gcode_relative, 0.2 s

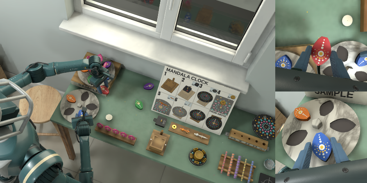R 426 0 43, 43 61 -67, 82 -57 0, 43. L 601 5 123, 2 -25 -97, -100 -7 0, 42. Base. Camera -33 -705 1759, 40 30 -87, 68 -73 7

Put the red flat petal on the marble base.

T1 G91 G1 X0.0 Y0.1 Z-1.5 A0.0 B0.0 C0.0 S31.3
T2 G91 G1 X0.0 Y0.0 Z0.0 A0.0 B0.0 C0.0 S30.9
